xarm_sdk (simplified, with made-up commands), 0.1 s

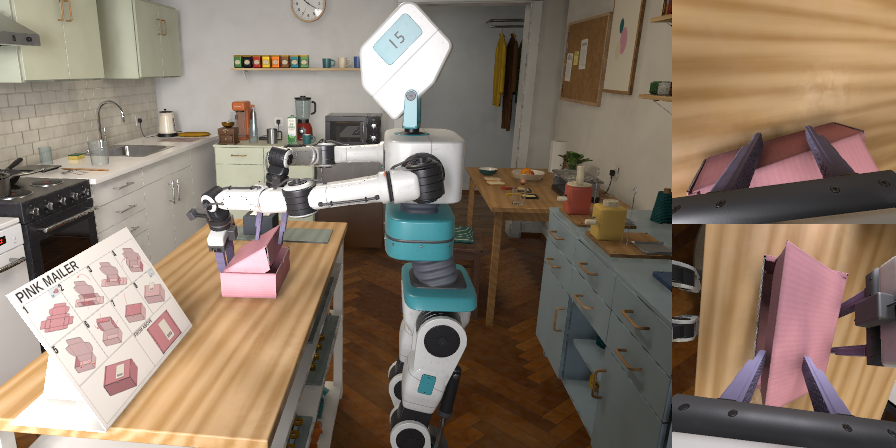R 497 -40 133, 16 0 -99, 99 0 16, 60. L 620 4 43, 0 -34 -94, -1 -94 34, 70. Base. Camera 163 1542 640, 8 -96 -28, -100 -8 0
right.set_servo_cartesian([496.5, -40.5, 132.8, 170.7, 0.2, 89.9])
right.set_gripper_position(400)
left.set_servo_cartesian([619.9, 4.0, 43.1, 160.0, -0.1, -0.4])
left.set_gripper_position(464)
base.move(0.0, 0.0, 0.0)

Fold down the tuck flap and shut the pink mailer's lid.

right.set_servo_cartesian([494.4, -40.2, 119.8, 170.1, 0.0, 89.8])
right.set_gripper_position(396)
left.set_servo_cartesian([619.2, 3.6, 42.4, 160.0, 0.1, -0.5])
base.move(0.1, 0.1, 0.0)
